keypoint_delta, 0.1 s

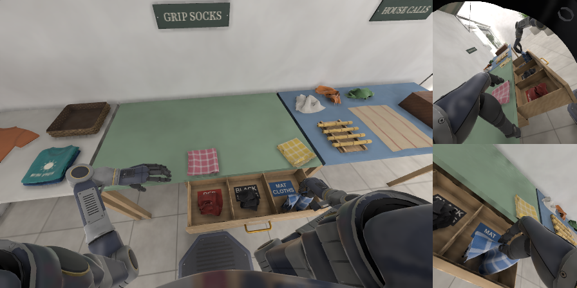R 403 673 238, -1 100 5, -12 -6 99, 0, tips 14 38 125, 22 50 126, 9 53 128, -13 47 122, -27 49 110. L -248 573 235, 41 91 11, -88 42 -22, 96, tips 15 18 120, 21 -108 123, 4 -112 122, -12 -113 118, -28 -110 98. Base. Camera 1491, 0 79 61, 100 0 0

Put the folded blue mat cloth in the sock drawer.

R500508504t506535483i496482491m496485492r500500500l500500500 L500500500t500500500i500496497m500500500r500500500l500500500 B500500500
